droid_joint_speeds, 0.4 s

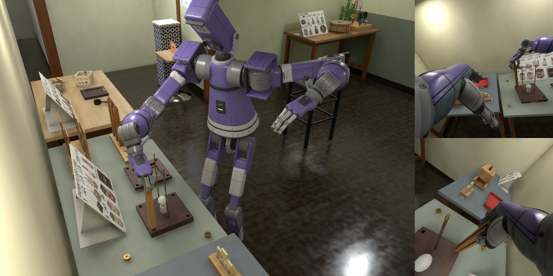R joints 72 8 -39 54 58 -71 -34, 609 -9 263, 0 -1 -100, 51 86 0, 18, tips 16 30 124, 25 62 125, 6 63 125, -10 43 56. L joints 86 125 -67 119 140 -51 -23, 288 400 490, 17 -38 -91, -95 20 -26, 96, tips 15 12 123, 21 -106 124, 4 -106 125, -13 -107 122. Torso joints 519. Base. Camera 1375 747 1095, -73 -45 -51, -52 85 -2

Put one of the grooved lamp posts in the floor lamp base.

[-0.01, -0.01, 0.00, -0.04, 0.00, 0.03, -0.03, 0.97, 0.000, 0.000, 0.000, 0.000, 0.000, 0.000, 0.000, 0.000, 0.000, 0.000, 0.000, 0.000, 0.00, 0.00, 0.00, 0.00, 0.00, 0.00, 0.00, 0.00, 0.000, 0.000, 0.000, 0.000, 0.000, 0.000, 0.000, 0.000, 0.000, 0.000, 0.000, 0.000, 0.000, 0.000, 0.000, 0.000]
